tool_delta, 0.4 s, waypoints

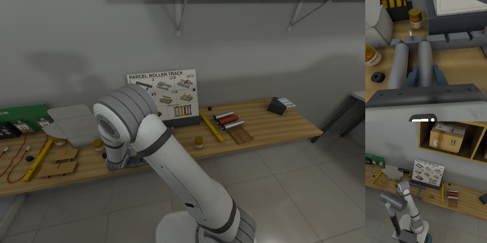R -307 647 479, -16 66 73, 98 1 21, 36. Base. Head -9 43. Camera 692, 0 68 74, 100 0 0

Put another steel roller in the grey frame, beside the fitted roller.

R500500501500500499515 B500500500
